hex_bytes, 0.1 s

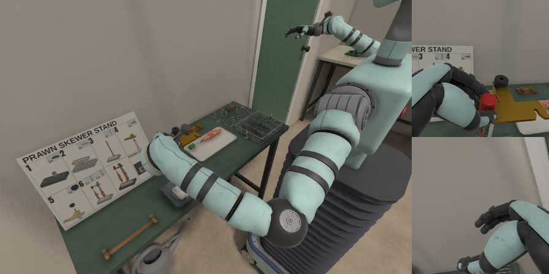R 434 257 1132, -81 31 -49, -52 0 85, 49, tips 13 8 105, 20 71 105, 5 70 105. L -107 425 505, 42 65 63, 82 2 -57, 16, tips 13 -24 104, 20 -52 105, 5 -52 105. Base. Camera 727, -1 63 78, 100 2 0

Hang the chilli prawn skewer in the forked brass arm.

800800800800800800623800800800800800800800800800800800800800800800FB57F185582380D7D08148037DC80A800800800
